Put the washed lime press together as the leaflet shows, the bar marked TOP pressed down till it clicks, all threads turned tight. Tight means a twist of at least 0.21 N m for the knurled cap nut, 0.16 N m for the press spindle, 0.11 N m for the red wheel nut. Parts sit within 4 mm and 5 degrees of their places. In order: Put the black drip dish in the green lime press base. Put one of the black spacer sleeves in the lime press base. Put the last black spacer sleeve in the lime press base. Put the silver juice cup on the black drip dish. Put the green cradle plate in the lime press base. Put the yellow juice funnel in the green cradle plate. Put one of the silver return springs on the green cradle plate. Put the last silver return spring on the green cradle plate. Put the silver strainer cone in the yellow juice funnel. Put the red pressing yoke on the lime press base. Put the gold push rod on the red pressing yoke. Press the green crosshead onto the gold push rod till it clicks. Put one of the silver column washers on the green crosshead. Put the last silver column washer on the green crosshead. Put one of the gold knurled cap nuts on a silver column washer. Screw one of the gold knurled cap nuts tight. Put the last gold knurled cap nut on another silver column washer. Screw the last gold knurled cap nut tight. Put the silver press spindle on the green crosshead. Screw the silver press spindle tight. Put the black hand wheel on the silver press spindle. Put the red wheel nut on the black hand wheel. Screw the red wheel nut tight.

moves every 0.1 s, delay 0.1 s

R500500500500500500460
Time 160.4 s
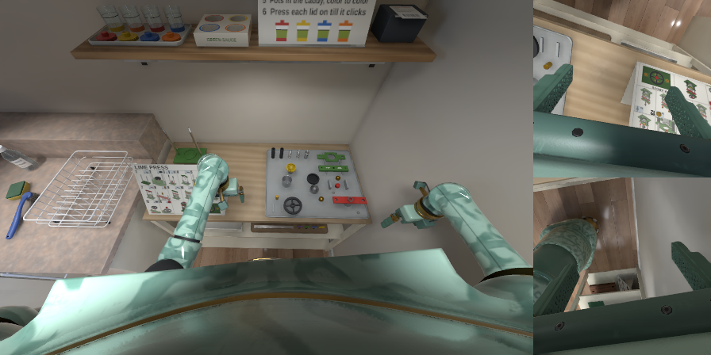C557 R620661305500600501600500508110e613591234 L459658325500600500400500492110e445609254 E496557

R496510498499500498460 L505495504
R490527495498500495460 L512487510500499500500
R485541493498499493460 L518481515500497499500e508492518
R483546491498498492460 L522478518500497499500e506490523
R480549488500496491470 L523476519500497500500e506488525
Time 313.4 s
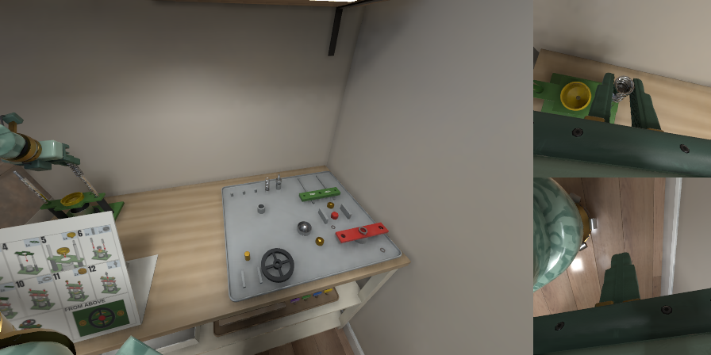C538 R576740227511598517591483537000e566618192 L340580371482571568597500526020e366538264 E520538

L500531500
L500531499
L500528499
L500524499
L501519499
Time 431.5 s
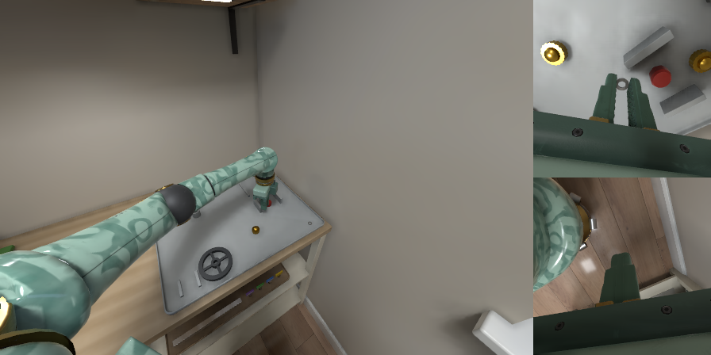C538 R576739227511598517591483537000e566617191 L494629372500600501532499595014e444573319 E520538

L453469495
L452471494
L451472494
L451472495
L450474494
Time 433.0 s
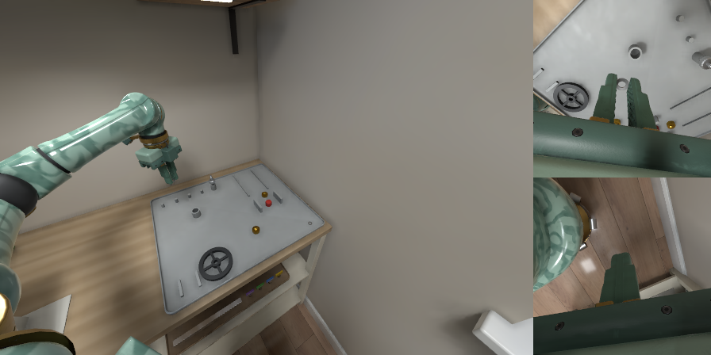C538 R576739227511598517591483537000e566618191 L419589362500600501532499595014e385551300 E520538

L449481492
L448482491
L448483491
L448484491
L448485491
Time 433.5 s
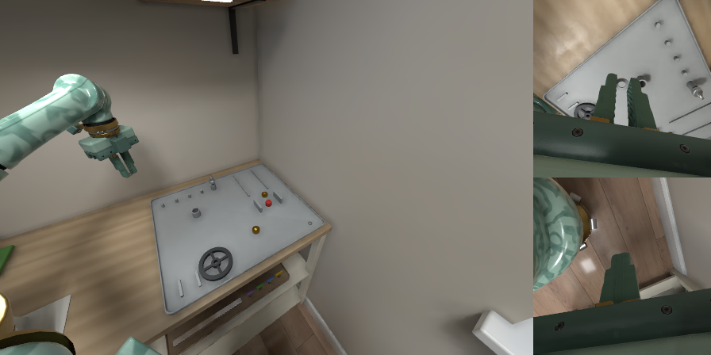C538 R576739227511598517591483537000e566618191 L392580357501600501532499595014e376544289 E520538

L448485491
L447486490
L447488490
L448491490
L455497492
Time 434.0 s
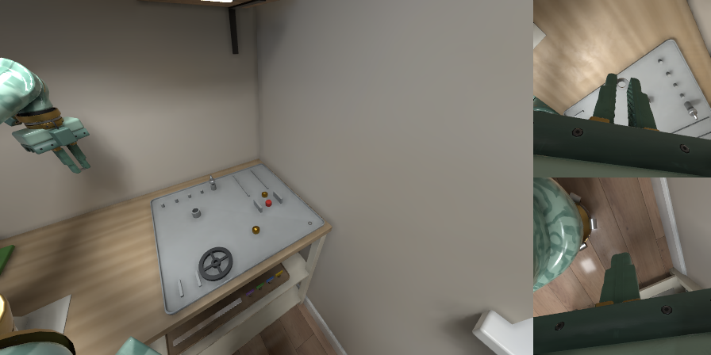C538 R576739227511598517591483537000e566618191 L364572352501600500532499595014e373541284 E520538

L465502493
L480503496
hold
hold
L501500500
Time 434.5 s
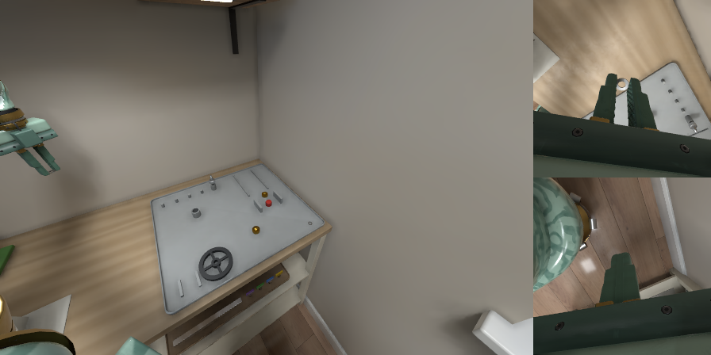C538 R576739227511598517591483537000e567618191 L349572349500600501532499595014e373540284 E520538

L500500500
B498502500
B494506500
B489510500
B485514500
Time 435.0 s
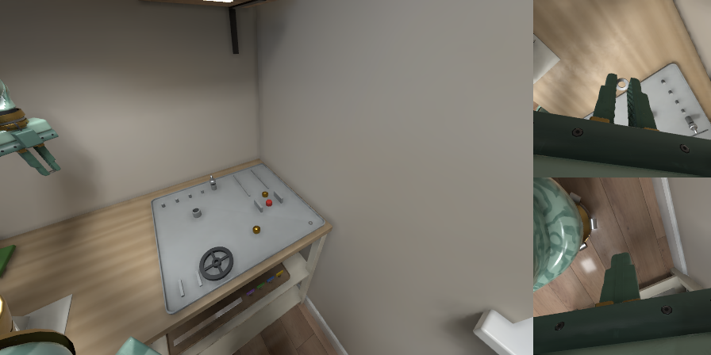C538 R576739226511598517591483537000e566617191 L349572349500600500532500595014e372540284 E520538

B481518500
B478522500
B474525501
B472527501
B470529500
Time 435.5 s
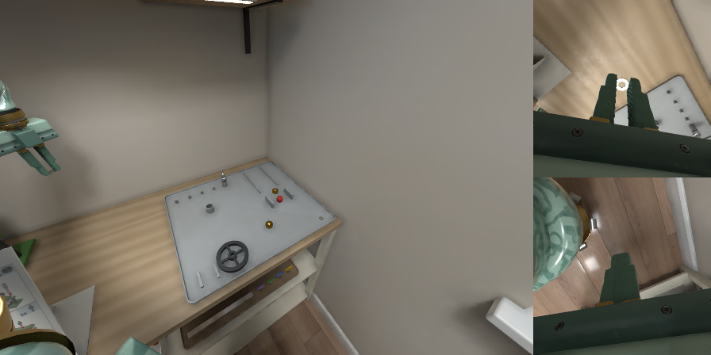C538 R576739226511598517591483537000e566617191 L349572349500600500532500595014e373540284 E520538

B468531500
B467531500
B467531501
B468531501
B469530500
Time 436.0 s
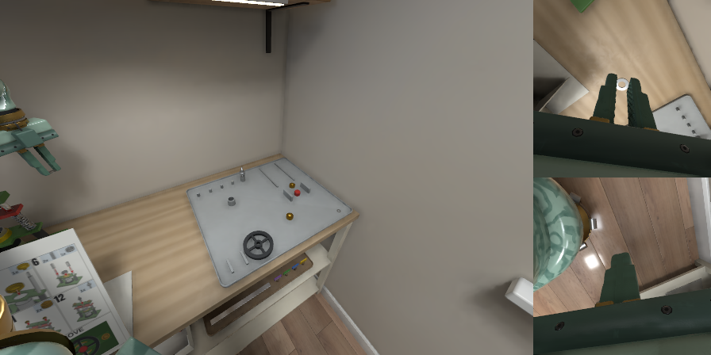C538 R576739227511598517591483537000e567618191 L349572349500600500532499595014e373540284 E520538

B471528500
B474525501
B477522501
B480519500
B484516500
